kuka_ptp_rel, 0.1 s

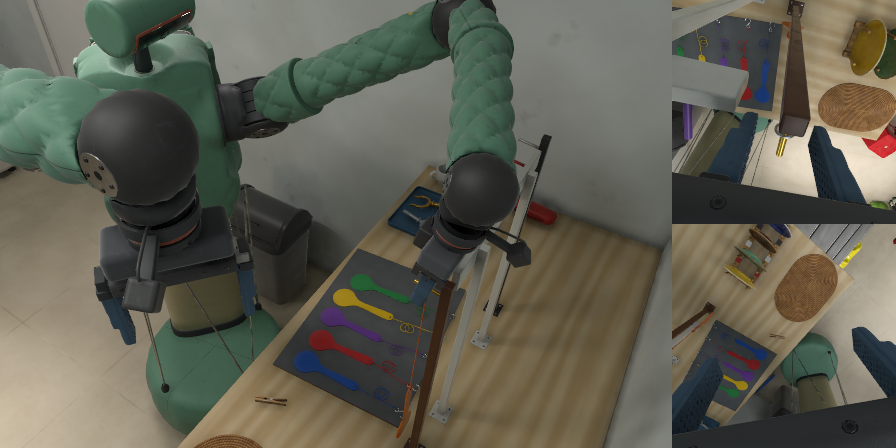R joints 133 6 -119 55 -44 99 -139, 881 34 672, 0 0 -100, 0 -100 0, 110. L joints -41 136 46 86 134 -92 67, 792 363 507, -17 -13 -98, 62 -78 0, 44. Torso joints 677. Camera 1256 73 1120, -70 22 -68, 30 95 0

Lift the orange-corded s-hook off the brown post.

R: PTP_REL {A1 -0.03, A2 -0.04, A3 0.00, A4 -0.07, A5 -0.01, A6 0.02, A7 -0.02}
L: PTP_REL {A1 -0.08, A2 0.01, A3 -0.02, A4 -0.02, A5 -0.02, A6 0.08, A7 -0.03}
